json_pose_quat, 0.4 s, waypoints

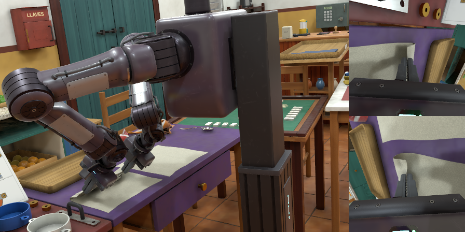R 393 -24 837, 68 -10 -73, -72 11 -68, 2. L 423 153 838, 68 -10 -72, 72 -10 69, 2. Base. Camera -419 1076 1341, 46 -85 -24, -89 -45 -11
{"right": {"position": [0.393, -0.024, 0.837], "rotation": [0.241, -0.607, 0.705, -0.277], "gripper": 0.002}, "left": {"position": [0.423, 0.153, 0.838], "rotation": [0.282, 0.702, 0.607, 0.243], "gripper": 0.002}, "base": [0.000, 0.000, 0.000]}

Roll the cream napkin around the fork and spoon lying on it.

{"right": {"position": [0.388, -0.024, 0.834], "rotation": [0.232, -0.609, 0.709, -0.270], "gripper": 0.003}, "left": {"position": [0.419, 0.154, 0.835], "rotation": [0.273, 0.706, 0.609, 0.237]}}
